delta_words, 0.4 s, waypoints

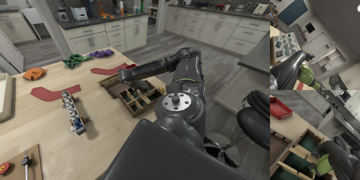R 34 520 466, 0 100 0, 83 0 56, 28, tips 15 22 124, 24 63 127, 7 66 126, -10 40 66, -21 39 59. L -483 56 63, -25 -8 96, 97 -2 25, 96, tips 15 12 123, 21 -106 124, 4 -106 125, -13 -107 122, -28 -104 102. Base. Head -57 46. Camera 586, 0 72 69, 100 0 0

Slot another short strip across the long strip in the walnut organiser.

R left 1 down 1 tipaway 0 close 19t500508499i499492498m499497499r500500497l501500497 L right 0 B500500500
